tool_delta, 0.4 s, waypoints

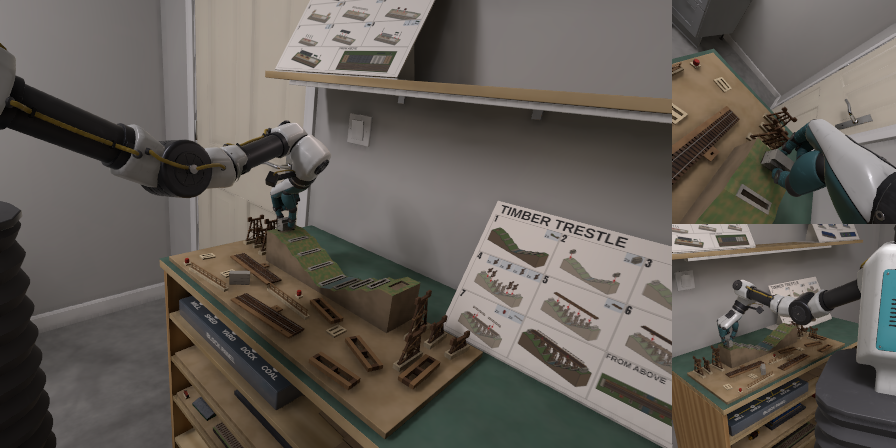R -97 340 991, 15 97 17, -71 -2 71, 6, tips 15 32 124, 17 61 125, 6 45 63, -10 43 56, -22 42 51. Base. Camera 462, 3 32 95, 100 -9 0

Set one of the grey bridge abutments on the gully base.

R502500505500500500494t502519493i502480492m500500500r500500500l500500500 B500500500
